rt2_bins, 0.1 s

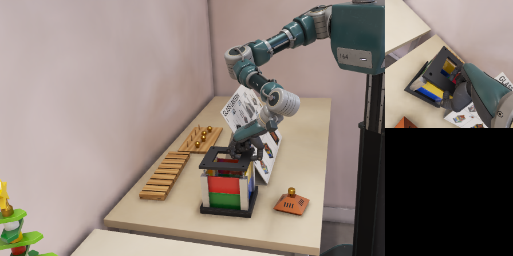R 542 -16 154, -3 -10 -99, 67 -74 5, 16, tips 19 25 107, 19 68 108, 6 45 63, -10 43 56, -22 42 51. Base. Camera 1222 891 714, -45 -81 -36, -85 51 -9

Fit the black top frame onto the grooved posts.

0 128 128 126 128 128 128 252 128 128 128 128 128 128 128 128 128 128 128 128 128 128 128 128 128 128
